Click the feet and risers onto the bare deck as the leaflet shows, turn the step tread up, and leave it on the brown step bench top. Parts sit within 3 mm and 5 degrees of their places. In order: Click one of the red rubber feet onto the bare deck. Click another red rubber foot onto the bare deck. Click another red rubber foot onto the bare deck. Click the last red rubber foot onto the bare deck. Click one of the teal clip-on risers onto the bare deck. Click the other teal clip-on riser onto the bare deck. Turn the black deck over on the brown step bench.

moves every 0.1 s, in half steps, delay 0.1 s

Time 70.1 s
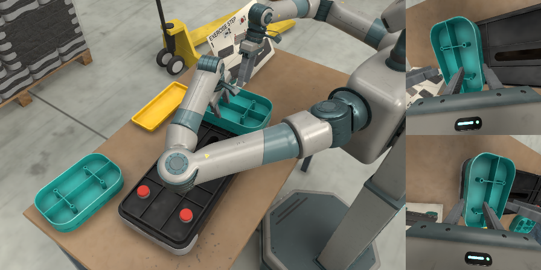C548 R538715514481594472448466422056e624668575 L515718479519594529449534421056e483678382

R471448605500528500500 L410506582500524500500e484512587
R471452605500528500500 L408512586500524502500
R473456599500526500500 L410516590500524502500
R474458595500526502500 L412518594500524502500
R476460591500524502500 L414520596500524502500
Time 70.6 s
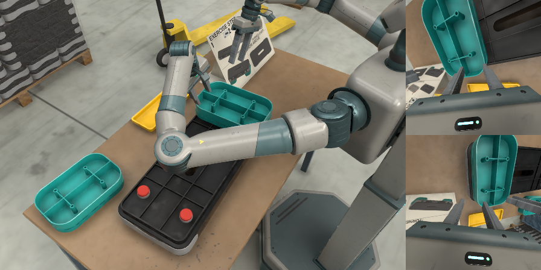C548 R531705536476594475434466434056e627662577 L495720497525594525436535431056e480681402

R478462587502522502500 L416522598500524504500
R478464583502522500500 L418522598502524504500
R478464577502522500500 L420522598502524504500
R479468573500520500500 L424522596502522504500
R483470569500518502500 L430522589500520504500
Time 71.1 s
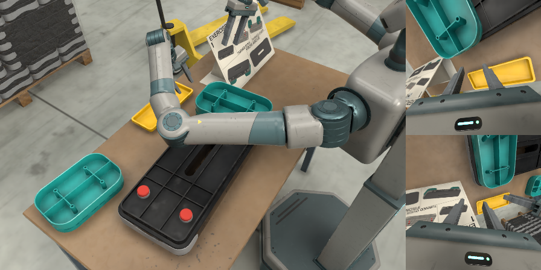C548 R526698554472594480424466445056e626657576 L478724518529593520425535444056e482682428

R487474557502516502500 L445518575500516504500
R492480540502512502500 L460512554500512504500
R497488522 L477506531
hold
R502496502
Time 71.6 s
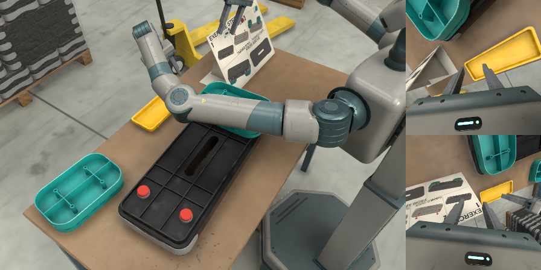C548 R523694563470594482419465452056e625654575 L468728530531594517420535452056e485680443

L502498500500500502500
hold
hold
hold
hold
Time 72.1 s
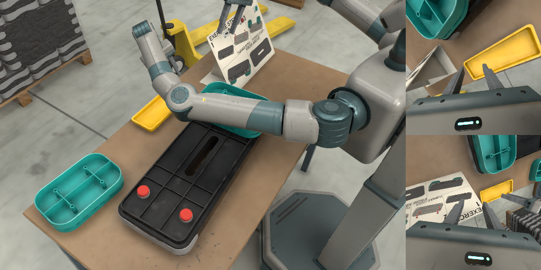C548 R523694564470594483419465452056e625654575 L467728531530594517419535452056e486680444

R504498500 L504496502
R506498502
hold
hold
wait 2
B500502501
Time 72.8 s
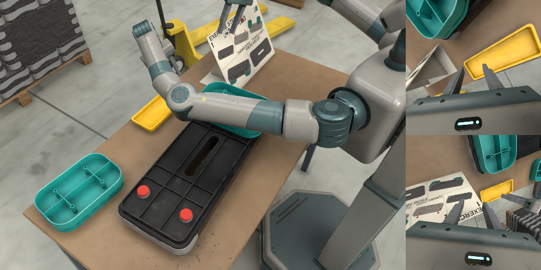C548 R523694564470594483419465452056e626654575 L467728531530594517419534452056e486680445

B500507503
B501516507
B502526511
R496498492 L498500494 B502535516
B501543519
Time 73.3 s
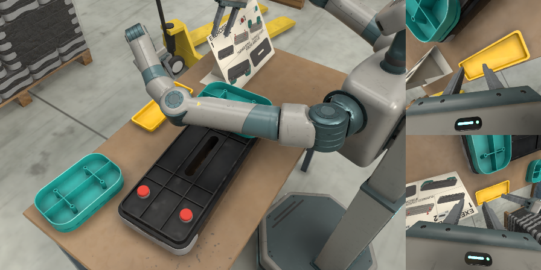C548 R511694555470594482421465450056e613654568 L457728520529594518421534450056e477680434

B502550522
B502556525
B502561528
B502565529
B502568531
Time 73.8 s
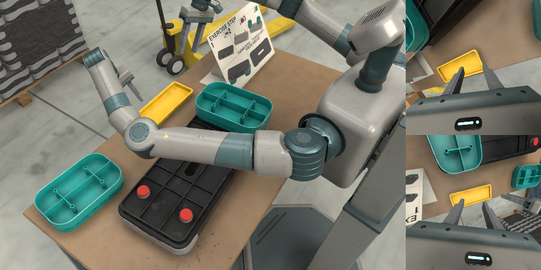C548 R476694522472594479426465442056e576654546 L425728483527594521426534442056e454680399

B502569532
B502569532
B502568531
B502566530
B502563528
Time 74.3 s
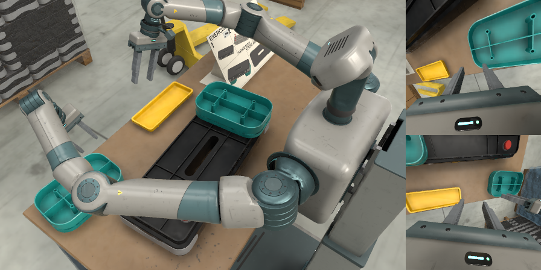C548 R438694479475594476433466434056e535654514 L392728434525594524433535434056e430680354

B502558526
B502552523
B502545520
B501537517
B501529514
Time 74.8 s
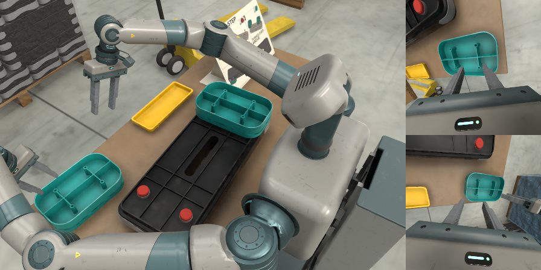C548 R414694445477594474439466429056e508654489 L371728396523594526439535429056e417680320

B501520509
B501510505
hold
hold
hold
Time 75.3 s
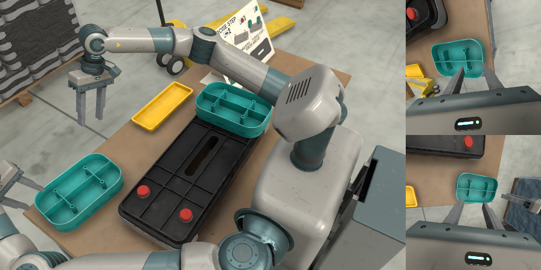C548 R409694438478594474440466428056e502654483 L368728389522594526440535428056e414680313

hold
hold
hold
hold
hold
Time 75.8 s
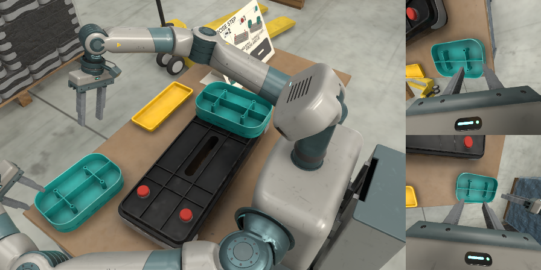C548 R409694438478594474440466428056e502654483 L368728388522594526440535428056e414680313

R504516502
R504538500
R504568500 L504498500
R504586502
R504600502 L506496502
